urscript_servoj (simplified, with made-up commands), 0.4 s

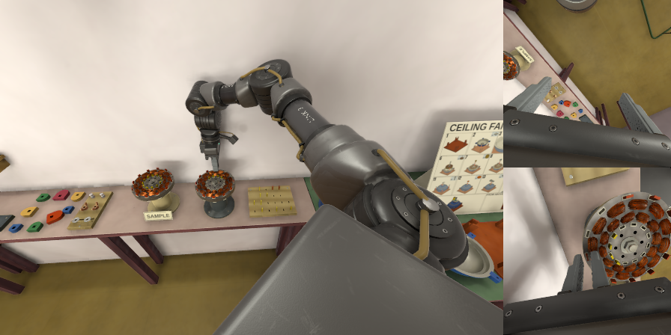R joints 99 33 -119 66 -72 21 76, 608 -371 164, -6 5 -100, -74 67 8, 14. L joints 139 11 -138 67 -81 56 130, 583 246 498, 0 0 -100, 0 100 0, 110. Torso joints 791. Base. Head -46 43. Camera 108 -60 692, 51 -53 -68, -72 -69 0
right: servoj([1.7210, 0.5767, -2.0727, 1.1557, -1.2564, 0.3622, 1.3277])
right: rq_move(223)
left: servoj([2.4186, 0.1833, -2.4040, 1.1749, -1.4208, 0.9857, 2.2685])
left: rq_move(0)
set_torso([0.791])
set_base([0.000, 0.000, 0.0000])
set_head([-0.8042, 0.7517])

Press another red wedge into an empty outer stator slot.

right: servoj([1.7468, 0.6013, -2.0598, 1.1890, -1.2824, 0.3588, 1.3547])
left: servoj([2.4200, 0.1854, -2.4008, 1.1791, -1.4211, 0.9833, 2.2714])
set_base([0.000, 0.000, -0.0003])
